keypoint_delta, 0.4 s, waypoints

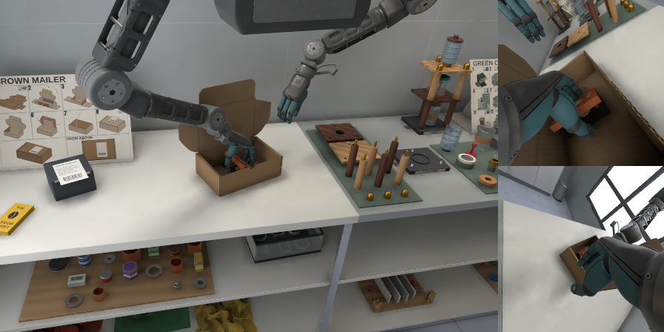R 174 598 1230, -11 99 7, -52 1 -86, 41, tips 15 19 124, 21 75 126, 4 75 126, -12 76 122. L 3 726 1109, 0 100 1, -84 1 -55, 73, tips 16 -1 125, 21 -89 126, 4 -88 125, -12 -83 122. Base. Camera 762, 3 55 84, 100 -5 0

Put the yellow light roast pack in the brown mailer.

R499500500503501504498501496t500500500i500500500m500500500r499500500 L500488500494499495502501500t499499500i500496500m500496500r500489500 B500500500
